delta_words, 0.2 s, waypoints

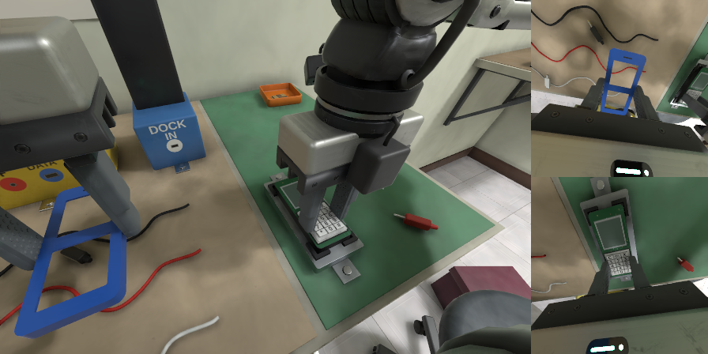R 68 202 148, -2 100 -5, 91 4 42, 34. L -134 136 82, 0 100 0, 91 0 42, 51. Base. Head -15 44. Camera 243, 0 70 72, 100 0 0

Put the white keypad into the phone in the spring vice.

R down 2 away 1 tipaway 2 tipright 1 close 14 L away 1 close 15 B500500500
